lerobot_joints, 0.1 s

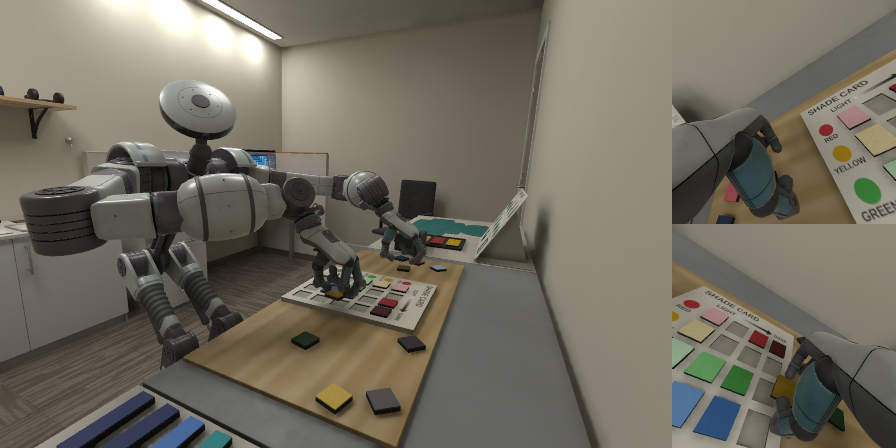R joints 119 41 -82 104 -128 78 -114, 831 -105 51, -1 0 -100, 100 -1 -1, 20, tips 24 30 134, 25 84 136, 9 56 79. L joints 117 50 -80 101 52 -78 65, 855 238 51, -1 0 -100, -98 -20 1, 26, tips 24 -26 133, 25 -91 135, 9 -54 92. Torso joints 283. Base. Camera 1230 -721 368, -54 82 -19, 83 55 3
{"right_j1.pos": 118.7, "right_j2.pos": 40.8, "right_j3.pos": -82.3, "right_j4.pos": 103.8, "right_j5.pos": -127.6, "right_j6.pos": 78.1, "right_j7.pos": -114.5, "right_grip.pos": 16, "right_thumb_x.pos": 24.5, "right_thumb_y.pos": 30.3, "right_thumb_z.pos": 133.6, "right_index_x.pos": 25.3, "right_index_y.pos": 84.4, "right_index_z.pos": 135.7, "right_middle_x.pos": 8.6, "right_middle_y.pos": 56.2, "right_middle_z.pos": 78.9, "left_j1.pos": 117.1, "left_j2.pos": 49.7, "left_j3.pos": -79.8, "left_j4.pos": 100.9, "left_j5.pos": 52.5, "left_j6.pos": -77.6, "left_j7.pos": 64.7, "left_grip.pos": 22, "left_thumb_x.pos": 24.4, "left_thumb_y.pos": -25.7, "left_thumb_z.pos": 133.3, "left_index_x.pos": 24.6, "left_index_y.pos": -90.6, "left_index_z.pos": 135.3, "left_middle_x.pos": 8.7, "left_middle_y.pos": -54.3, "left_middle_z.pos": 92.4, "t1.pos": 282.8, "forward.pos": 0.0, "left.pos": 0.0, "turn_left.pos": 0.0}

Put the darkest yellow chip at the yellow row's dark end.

{"right_j1.pos": 118.9, "right_j2.pos": 35.8, "right_j3.pos": -82.4, "right_j4.pos": 98.8, "right_j5.pos": -127.1, "right_j6.pos": 75.9, "right_j7.pos": -117.4, "right_grip.pos": 4, "right_thumb_x.pos": 24.7, "right_thumb_y.pos": 35.1, "right_thumb_z.pos": 132.1, "right_index_x.pos": 26.8, "right_index_y.pos": 78.6, "right_index_z.pos": 133.9, "right_middle_x.pos": 8.6, "right_middle_y.pos": 56.3, "right_middle_z.pos": 78.9, "left_j1.pos": 116.3, "left_j2.pos": 53.5, "left_j3.pos": -79.7, "left_j4.pos": 102.0, "left_j5.pos": 52.1, "left_j6.pos": -75.9, "left_j7.pos": 63.6, "left_grip.pos": 22, "left_thumb_x.pos": 24.3, "left_thumb_y.pos": -25.7, "left_thumb_z.pos": 133.3, "left_index_x.pos": 24.3, "left_index_y.pos": -90.4, "left_index_z.pos": 135.2, "left_middle_x.pos": 8.7, "left_middle_y.pos": -54.7, "left_middle_z.pos": 92.6, "t1.pos": 282.5, "forward.pos": -0.1, "left.pos": 0.0, "turn_left.pos": 0.0}
